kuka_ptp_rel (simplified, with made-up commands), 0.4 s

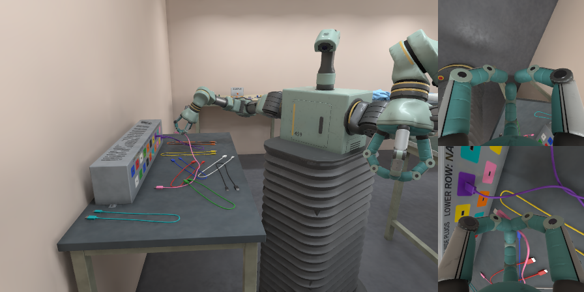R joints 118 118 -99 117 -147 101 9, 276 -675 120, 41 -37 -84, -61 57 -55, 0, tips 0 -5 132, 7 2 132, -7 2 131. L joints 132 73 -101 119 -129 125 20, 419 409 270, 36 13 -93, 87 32 38, 12, tips 0 14 132, 12 -7 132, -12 -7 133. Torso joints 273. Base. Camera 959 586 487, -57 -76 -30, -80 60 -2

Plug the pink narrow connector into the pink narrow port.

R: PTP_REL {A1 6.45, A2 -2.54, A3 -12.21, A4 -15.71, A5 7.56, A6 -15.40, A7 -9.50}
R: GRIP(16.7)
L: PTP_REL {A1 -0.02, A2 -0.03, A3 -0.01, A4 -0.11, A5 0.01, A6 -0.02, A7 -0.06}
L: GRIP(12.7)
